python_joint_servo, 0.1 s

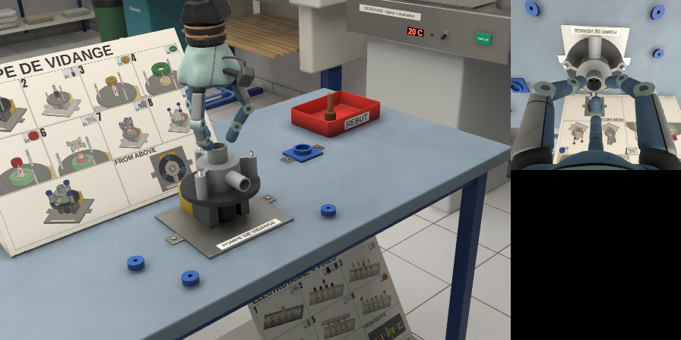R joints -30 31 83 -4 59 -29, 477 283 154, 0 1 -100, 48 88 0, 33, tips 0 -25 146, 21 12 145, -21 12 145. Torso joints 274. Base. Camera -247 751 514, 72 -54 -44, -62 -78 -5
arm.servo_j([-0.530, 0.545, 1.446, -0.075, 1.030, -0.509])
arm.gripper.move(0.033)
arm.move_thumb(0.000, -0.025, 0.146)
arm.move_index(0.021, 0.012, 0.145)
arm.move_middle(-0.021, 0.012, 0.145)
torso.move(0.274)
base.move(0.000, 0.000, 0.000)

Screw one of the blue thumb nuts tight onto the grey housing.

arm.servo_j([-0.588, 0.518, 1.450, -0.082, 1.057, -0.615])
arm.move_thumb(0.000, -0.027, 0.147)
arm.move_index(0.023, 0.013, 0.146)
arm.move_middle(-0.023, 0.013, 0.146)
